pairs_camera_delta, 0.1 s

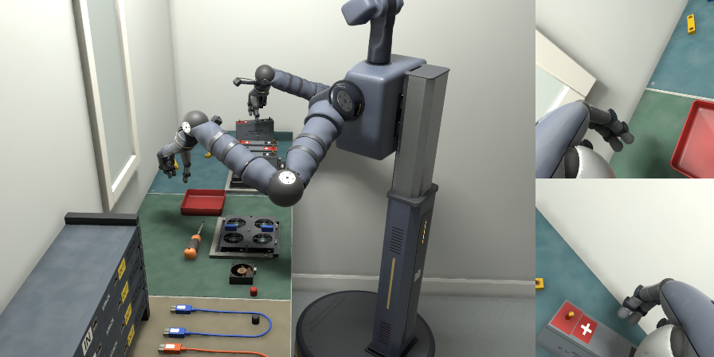R -52 -253 2202, -1 90 45, -24 -43 87, 55, tips 15 12 124, 23 82 125, 6 82 125, -10 40 66, -21 39 60. L -267 -9 1639, 0 89 45, 78 28 -56, 42, tips 15 -19 124, 24 -75 126, 6 -75 125, -10 -41 66, -21 -39 59. Base. Camera 874, 0 -90 -45

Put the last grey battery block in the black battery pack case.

R: position x=+0 y=+12 z=+6 grip=-8 thumb thumb_x=+0 thumb_y=+4 thumb_z=+0 index index_x=+0 index_y=-5 index_z=+0 middle middle_x=+0 middle_y=-5 middle_z=+0 ring ring_x=+0 ring_y=+1 ring_z=-1 little little_x=+1 little_y=+0 little_z=-1 | L: position x=+0 y=+0 z=+0 grip=+1 thumb thumb_x=+0 thumb_y=+0 thumb_z=+0 index index_x=+0 index_y=+0 index_z=+0 middle middle_x=+1 middle_y=+0 middle_z=+0 ring ring_x=+0 ring_y=+0 ring_z=+0 little little_x=+0 little_y=+0 little_z=+0 | base forward=+0 left=+0 turn_left=+0.0
